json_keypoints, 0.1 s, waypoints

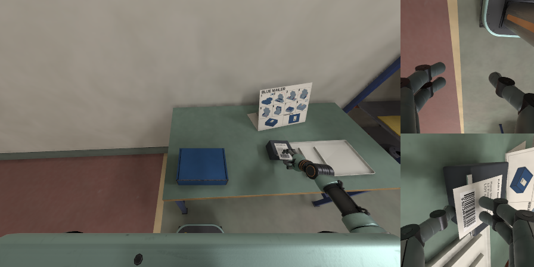R 513 -512 881, 69 -3 -72, 72 -4 69, 32, tips 0 -25 145, 12 23 146, -12 24 147. L -144 287 702, -24 0 -97, 0 -100 0, 60, tips 0 39 145, 12 -38 147, -12 -38 147. Base. Head 0 52. Camera 126 -1 1596, 62 0 -78, 0 -100 0
{"right": {"points": [429.7, -508.3, 967.8, 494.2, -511.2, 863.5, 531.4, -513.2, 899.3], "thumb": [0.0, -25.0, 145.3], "index": [11.5, 23.5, 146.2], "middle": [-11.5, 24.0, 146.6]}, "left": {"points": [-115.5, 286.7, 818.3, -144.5, 246.9, 701.8, -144.4, 326.6, 701.8], "thumb": [0.0, 38.9, 145.3], "index": [11.5, -37.7, 146.8], "middle": [-11.5, -38.0, 147.0]}, "base": [0.0, 0.0, 0.000], "head": [0.000, 0.900]}

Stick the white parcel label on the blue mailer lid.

{"right": {"points": [429.2, -509.2, 968.0, 495.4, -511.8, 865.2, 529.3, -513.3, 897.9], "thumb": [0.0, -21.0, 145.3], "index": [11.5, 20.5, 146.2], "middle": [-11.5, 20.0, 146.6]}, "left": {"points": [-117.1, 286.6, 818.6, -144.9, 246.8, 701.8, -144.6, 326.4, 701.8], "thumb": [0.0, 39.3, 145.6], "index": [11.5, -37.9, 146.8], "middle": [-11.5, -37.4, 146.4]}, "base": [-0.2, 0.2, 0.000], "head": [-0.002, 0.899]}
